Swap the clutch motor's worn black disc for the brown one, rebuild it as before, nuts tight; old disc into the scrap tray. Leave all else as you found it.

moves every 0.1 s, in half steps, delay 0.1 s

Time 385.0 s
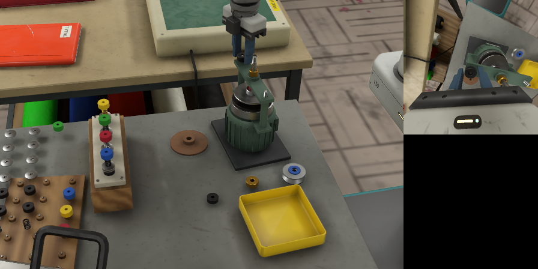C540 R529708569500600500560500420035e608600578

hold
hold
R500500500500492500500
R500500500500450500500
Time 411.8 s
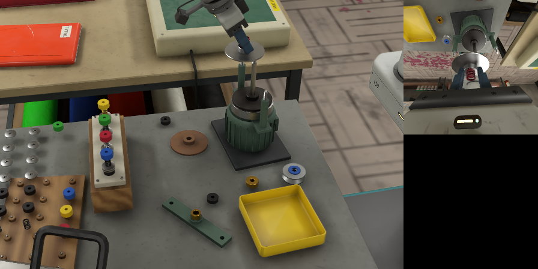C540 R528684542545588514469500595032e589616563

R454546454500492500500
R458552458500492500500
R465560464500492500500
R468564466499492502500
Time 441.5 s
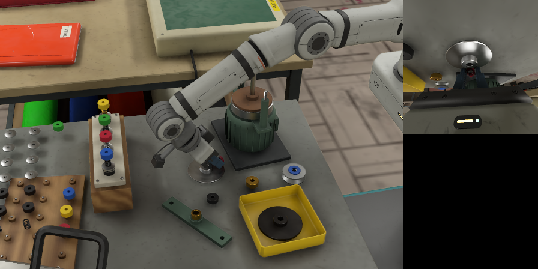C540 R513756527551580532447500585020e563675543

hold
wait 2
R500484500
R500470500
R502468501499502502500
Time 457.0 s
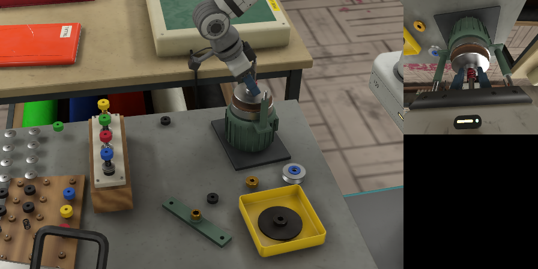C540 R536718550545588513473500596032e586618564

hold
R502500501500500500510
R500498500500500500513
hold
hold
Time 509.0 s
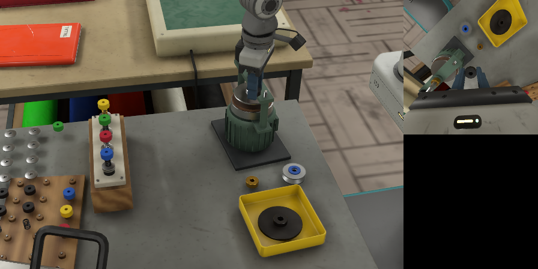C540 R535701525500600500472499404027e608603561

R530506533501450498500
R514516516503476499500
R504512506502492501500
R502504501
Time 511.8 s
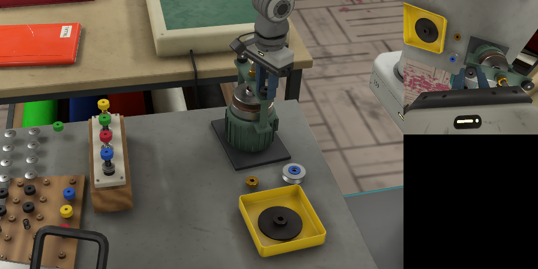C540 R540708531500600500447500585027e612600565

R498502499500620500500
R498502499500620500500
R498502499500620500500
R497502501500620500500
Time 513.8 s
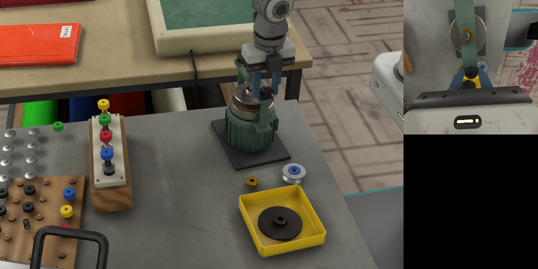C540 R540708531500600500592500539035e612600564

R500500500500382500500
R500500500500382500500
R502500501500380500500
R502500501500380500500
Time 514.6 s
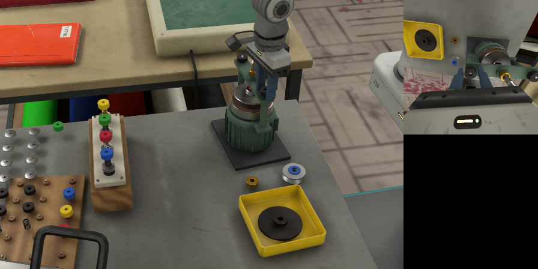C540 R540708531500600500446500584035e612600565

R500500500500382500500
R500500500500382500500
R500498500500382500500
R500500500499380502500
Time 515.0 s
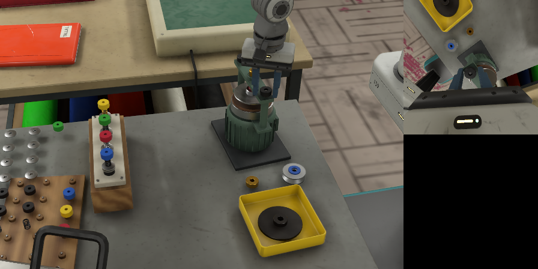C540 R540708531500600500401500512035e612600564

R500500500499380502500
R502500501500382500500
R500498500500382500500
R500500500500380500500
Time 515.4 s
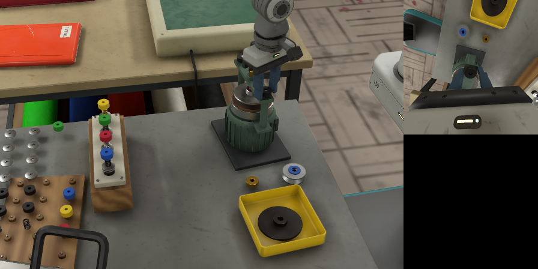C540 R540708531500600500427500432035e612600565

R500500500500380500500
R500500500500390500466
R500500500500430500500
hold
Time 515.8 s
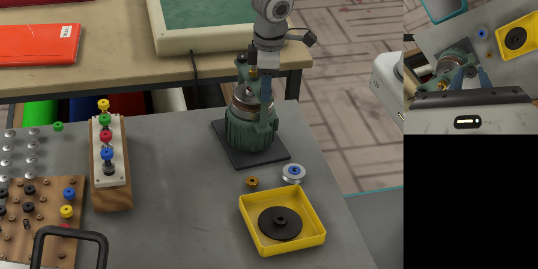C540 R540708531500600500499500400031e612600564

R500498500500496500500
R500500500500508500500
R500500500500548500500
R500500500500592500500
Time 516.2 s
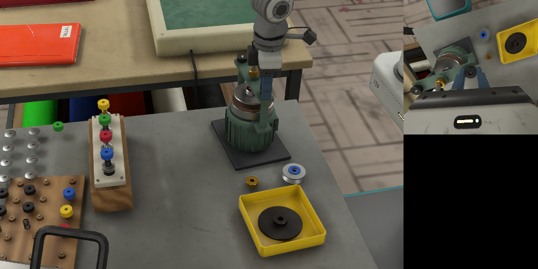C540 R540708531500600500498500400027e612600564

R500500500500614500500
R500500500500618500500
R500500500500620500500
R501500498500620500500
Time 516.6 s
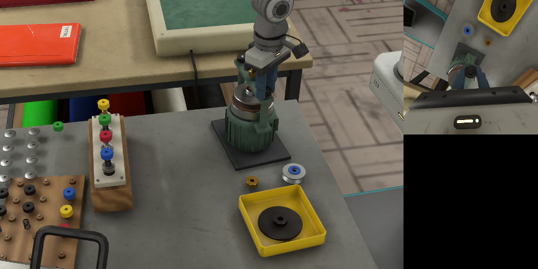C540 R540708532500600500425500433027e612600565

R501500498500620500500
R499500497500618500500
R499500497500618500500
R499500497500620500500
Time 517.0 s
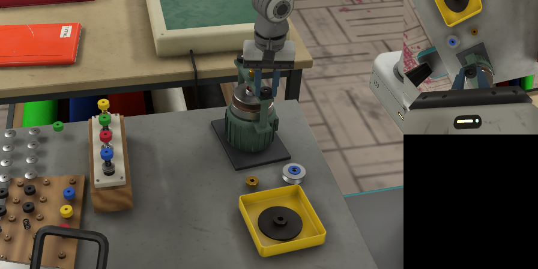C540 R540708532500600500401500514027e612600565

R498500499500620500500
R498500499500618500500
R498500499501618498500
R498500499501620498500
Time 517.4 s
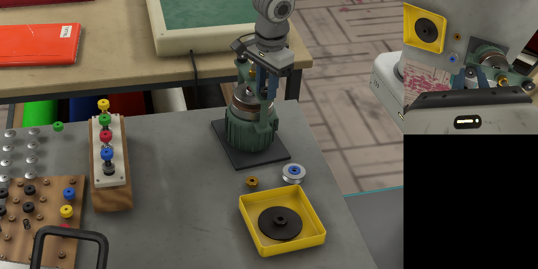C540 R541708532500600500447500585027e612600565

R496500498500620500500
R496500500500618500500
R497500501500618500500
R497500501500620500500
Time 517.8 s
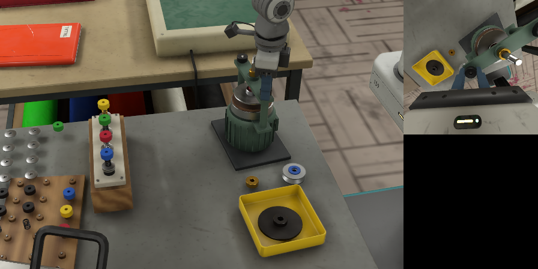C540 R541708531500600500531500595027e612600564

R497500501500620500500
R497500501500618500500
R497500501500618500500
R498500504500620500500
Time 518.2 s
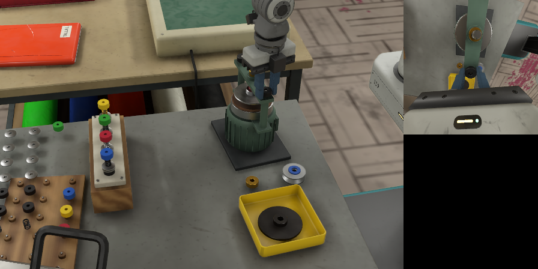C540 R541709531500600500593500537027e612600564

R499500502500620500500
R499500502501612498500
R499500502501570498500
R499500502500526500500
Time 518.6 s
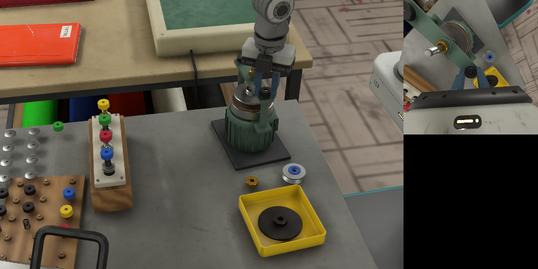C540 R540709531500600500591500458027e612600564

hold
hold
R499500502500500500510
R499500502500500500508
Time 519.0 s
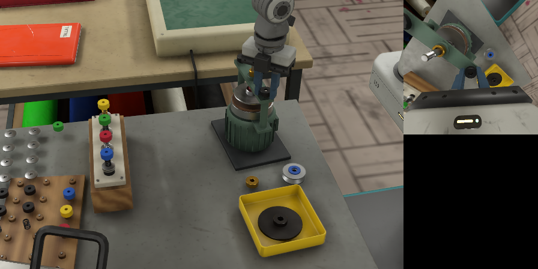C540 R540709531500600500588500453027e612600564

hold
hold
R502498501500492500500
R502498501500450500500
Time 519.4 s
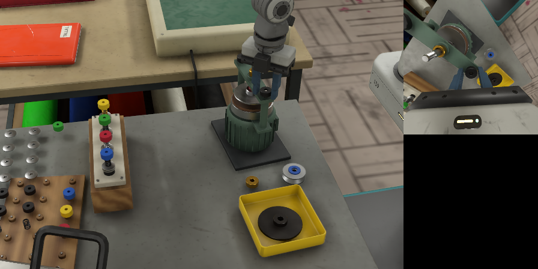C540 R540709531500600500589500454035e612600564

R500500500500408500500
R500500500500386500500
R500500500500382500500
R500500500500380500500
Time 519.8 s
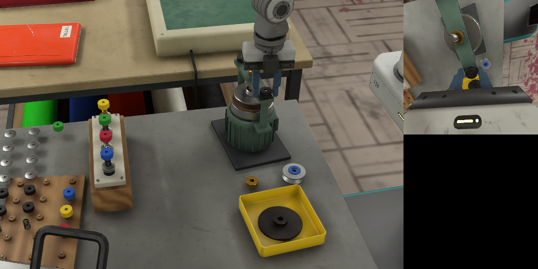C540 R540709531500600500598500518035e612600565

R500500500500380500500
R500500500500382500500
R502498501500382500500
R502498501500380500500
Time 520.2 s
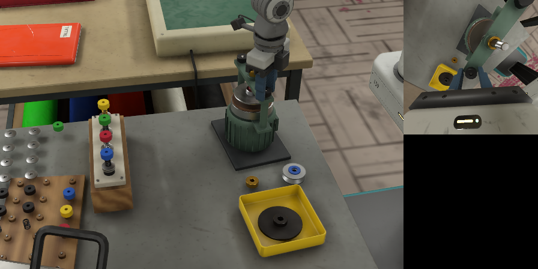C540 R540709531500600500550500587035e612600564

R500500500500380500500
R500500500500382500500
R500500500500382500500
R500500500500382500500
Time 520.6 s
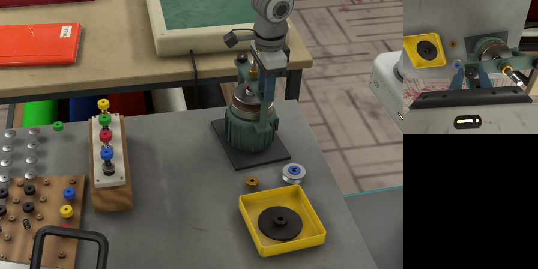C540 R540709531500600500465500594035e612600565

R500500500500380500500
R500500500499380502500
R500498500499382502500
R500498500500382500500
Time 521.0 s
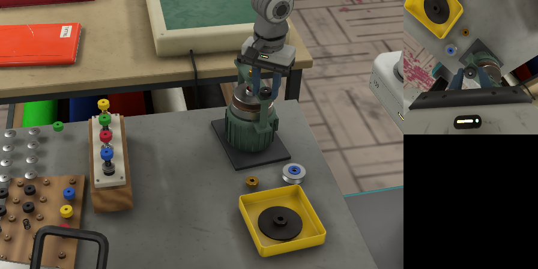C540 R540709531500600500406500533035e612600565

R500500500500380500500
R500500500500380500500
R500500500500382500500
R500500500500382500500
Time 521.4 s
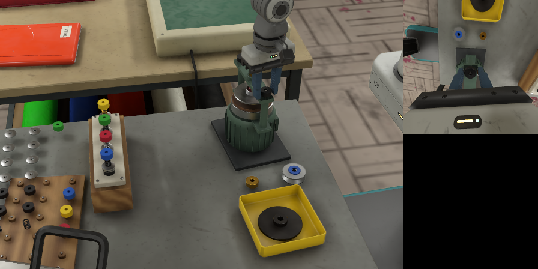C540 R540708531500600500414500449035e612600564

R500500500499382502500
R500498500499380502500
R502498501500388500466
R500500500500430500500
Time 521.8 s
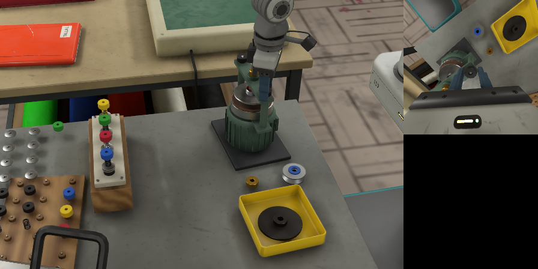C540 R540708531500600500483500401035e612600564

R500500500500474500500
hold
R500500500500508500500
R500500500500550500500
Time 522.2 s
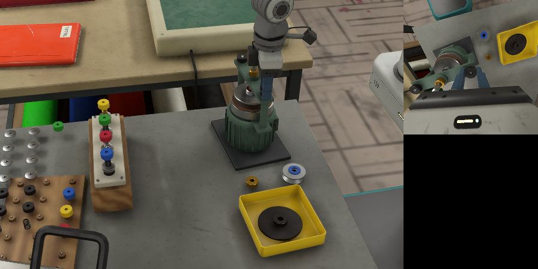C540 R540708531500600500504500400027e612600564

R500500500500592500500
R500500500500614500500
R500500500500618500500
R500500500500620500500
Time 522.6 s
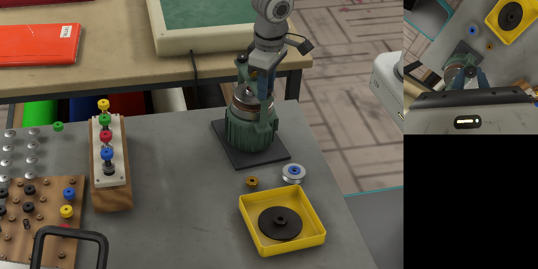C540 R540708531500600500441500419027e612600564

R500500500500620500500
R500500500500618500500
R500500500500618500500
R498500499500620500500
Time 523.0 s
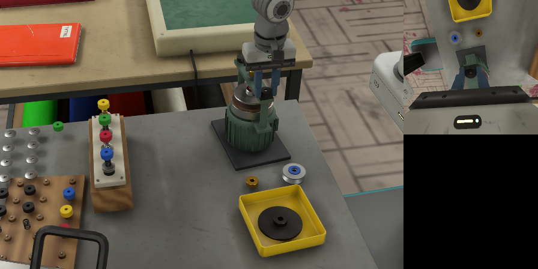C540 R540708532500600500400500493027e612600565

R498500499500620500500
R498500499500618500500
R498500499500618500500
R498500499498620499500
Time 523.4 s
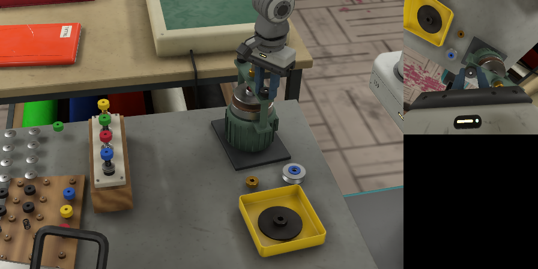C540 R541709532500600500430500572027e612600565

R498500499498620499500
R498500499499620497500
R497500501498618499500
R497500501500618500500
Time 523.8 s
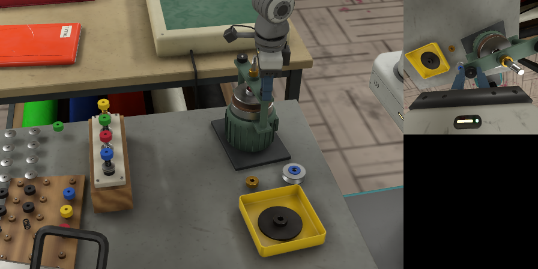C540 R541709531500600500511500599027e612600564

R497500501500620500500
R497500501500620500500
R497500501500620500500
R497500501500618500500
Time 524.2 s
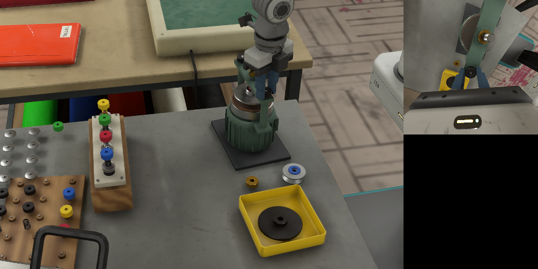C540 R541709531500600500583500556027e612600564

R499500502500618500500
R499500502500620500500
R499500502500612500510
R499500502500570500507
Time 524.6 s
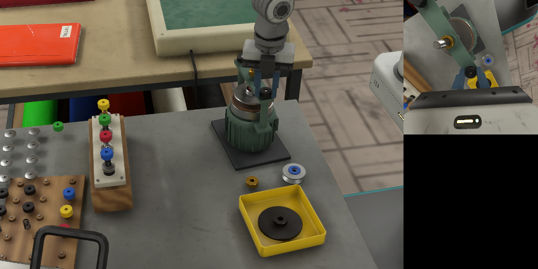C540 R540709531500600500596500473027e612600564

R499500502500526500500
hold
R500500500500492500500
R500500500500452500500
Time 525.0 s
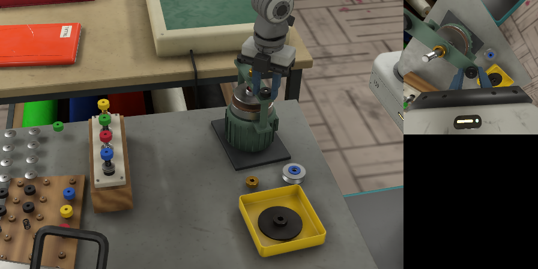C540 R540709531500600500589500454034e612600564

R500500500500408500500
R500500500500386500500
R502500501500382500500
R502500501500380500500
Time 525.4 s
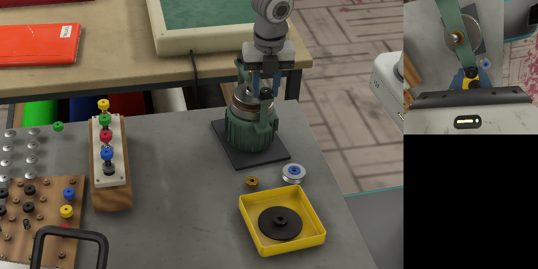C540 R540709531500600500598500518034e612600564

R500498500500380500500
R500498500500380500500
R500500500500382500500
R500500500500382500500
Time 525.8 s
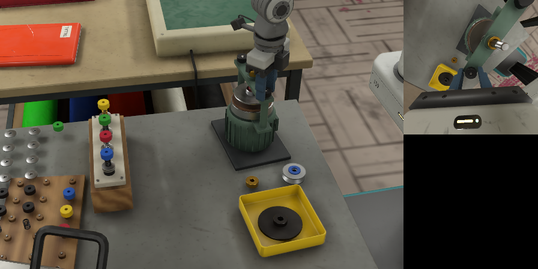C540 R540709532500600500549500587034e612600564

R500500500500380500500
R500500500500380500500
R500500500500382500500
R500500500500382500500
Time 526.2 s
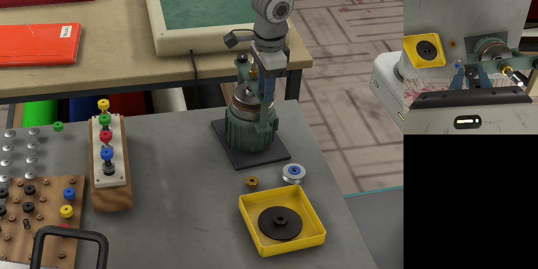C540 R540709531500600500465500594034e612600564

R500500500500382500500
R500500500500380500500
R500498500500380500500
R502498501500382500500
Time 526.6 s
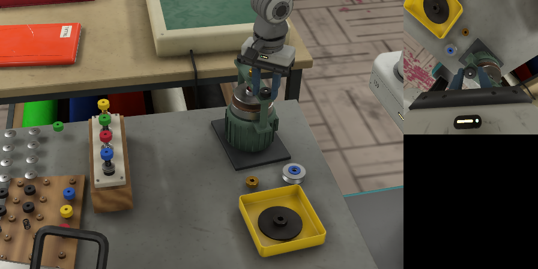C540 R540709531500600500406500533034e612600564

R502500501499382502500
R500500500497380501500
R500500500500380500500
R500500500500382500500
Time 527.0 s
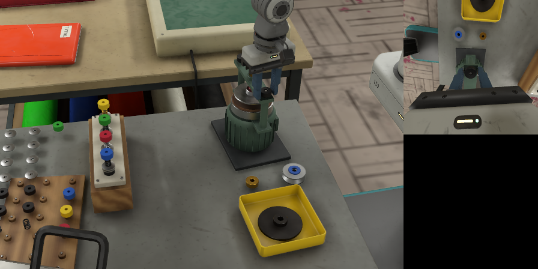C540 R540709531500600500414500449034e612600565

R501500498500382500500
R500498500500382500500
R500500500499388502500
R500500500499430502500
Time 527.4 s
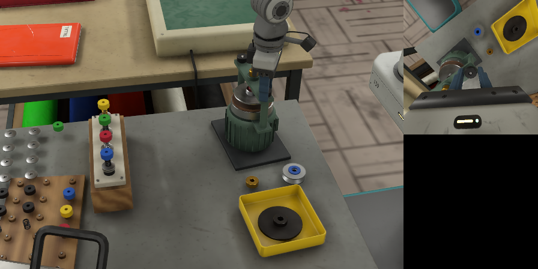C540 R540709531500600500483500402034e612600564

R502500501500474500500
R500498500
hold
R500500500500500500466
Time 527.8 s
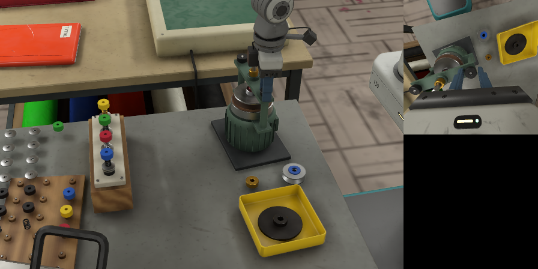C540 R540709531500600500504500400034e612600564

hold
hold
hold
hold
hold
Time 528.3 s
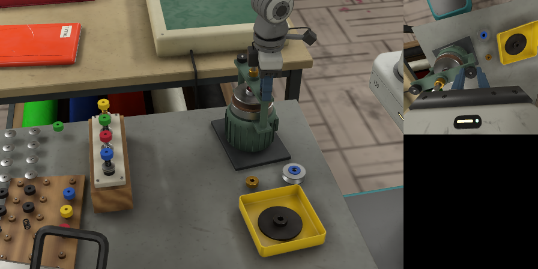C540 R540709531500600500504500400027e612600564

R500500500500508500500
R500500500500550500500
R500500500500592500500
R500500500500614500500
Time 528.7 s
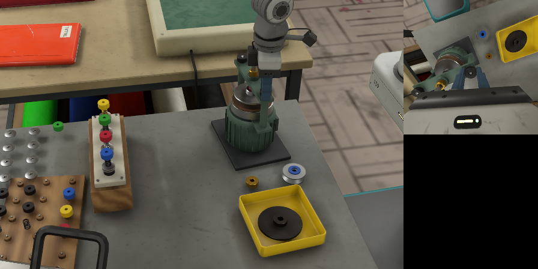C540 R540709531500600500490500401027e612600564

R500500500500618500500
R500500500500620500500
R500500500500620500500
R500500500500618500500
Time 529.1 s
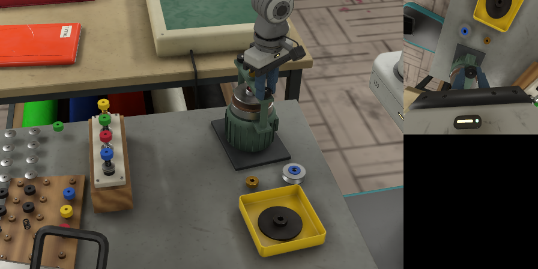C540 R540709532500600500418500442027e612600565

R500500500501618498500
R498500499501620498500
R498500499501620498500
R498500499498618499500
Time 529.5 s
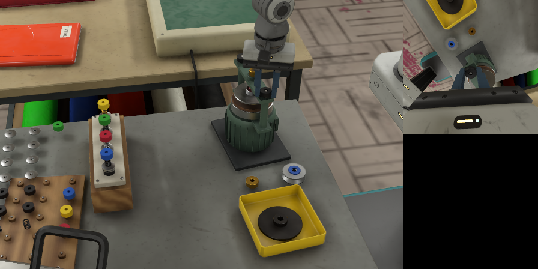C540 R540709532500600500403500525027e612600564

R498500499498618499500
R498500499498620499500
R498500499498620499500
R498500499498620499500
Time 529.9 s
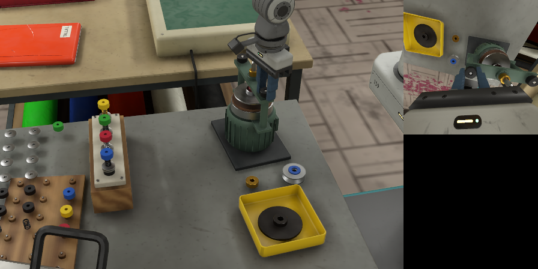C540 R541709531500600500457500590027e612600564

R497500501498618499500
R497500501498618499500
R497500501498620499500
R497500501500620500500
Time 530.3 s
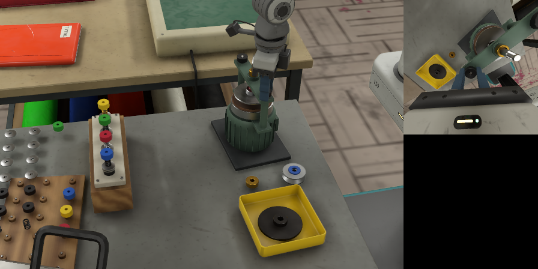C540 R541709531500600500541500591027e612600564

R497500501500620500500
R497500501500618500500
R499498502500618500500
R499498502500620500500
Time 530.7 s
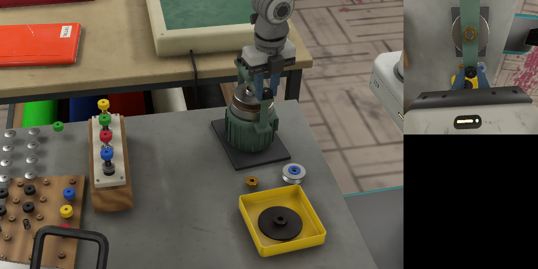C540 R540709531500600500596500527027e612600564

R499498502500612500510
R499498502500570500508
R499498502500526500500
R500500500
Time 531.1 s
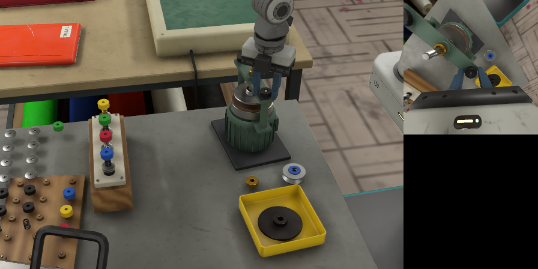C540 R540709531500600500589500455037e612600564

R500500500500492500500
R502500501500452500500
R502500501500408500500
R500500500500386500500
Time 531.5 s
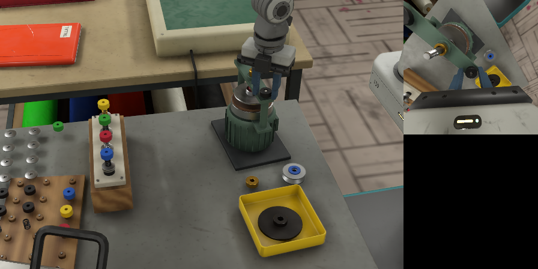C540 R540709531500600500594500466035e612600564

R500500500500382500500
R500500500500380500500
R500500500500380500500
R500500500500382500500
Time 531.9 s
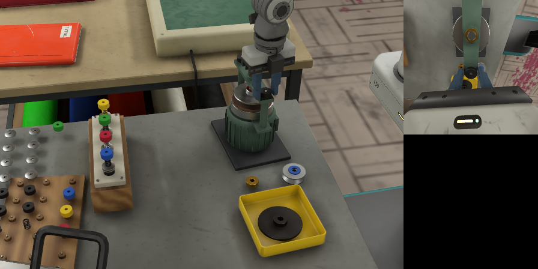C540 R540709532500600500587500549035e612600564

R500500500500382500500
R500500500500380500500
R500498500500380500500
R500498500500382500500
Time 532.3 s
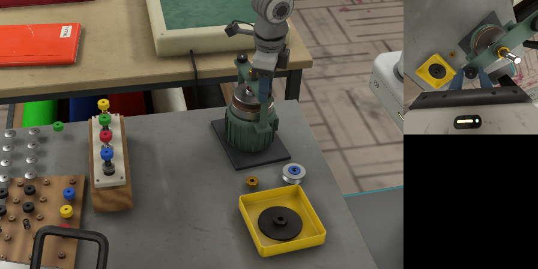C540 R540709531500600500519500598035e612600564

R500500500500382500500
R502500501500380500500
R500500500500380500500
R500500500500382500500
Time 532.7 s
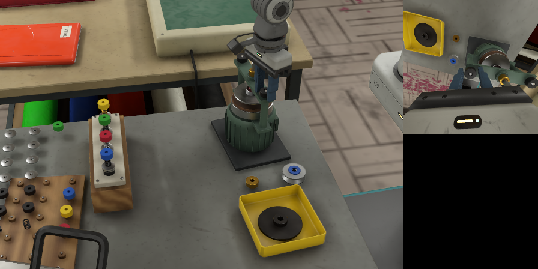C540 R540709531500600500437500577035e612600564

R500500500500382500500
R500500500499382502500
R500498500499380502500
R502498501500380500500
